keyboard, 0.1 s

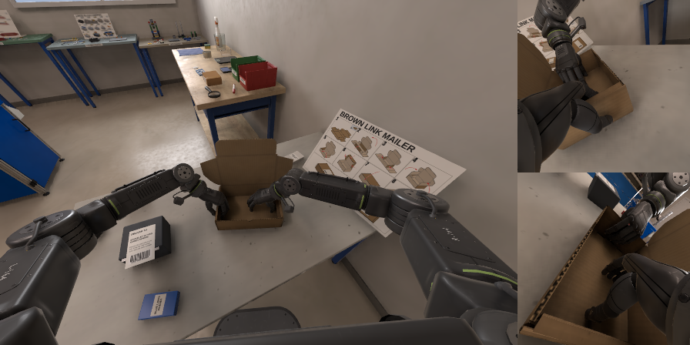R 11 595 349, -1 100 0, -99 -1 12, 66, tips 13 0 104, 18 77 106, 3 78 105, -11 79 103, -23 79 90. L -148 582 318, 5 96 -29, -100 4 -6, 3, tips 14 -34 103, 18 -49 104, 3 -50 104, -10 -50 101, -23 -51 91. Base. Camera 609, 0 74 68, 100 0 0

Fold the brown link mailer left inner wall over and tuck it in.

R> x2 L> f2 x3 thumb 0 2 2 index 0 -2 1
